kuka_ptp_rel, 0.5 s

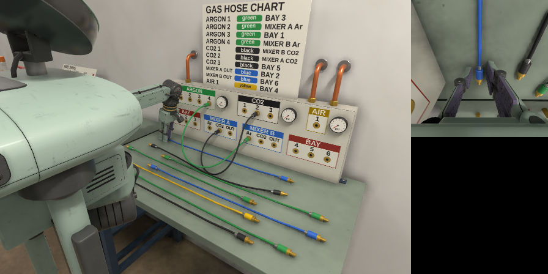R joints -64 105 94 67 -92 -93 -93, 771 369 23, 0 22 -97, -100 -1 0, 30. Torso joints 550. Base. Camera -8 -458 519, 73 55 -41, 60 -80 -1

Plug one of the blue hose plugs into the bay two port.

PTP_REL {A1 -0.05, A2 0.04, A3 -0.02, A4 0.13, A5 0.02, A6 0.01, A7 -0.10}
GRIP(0.0)
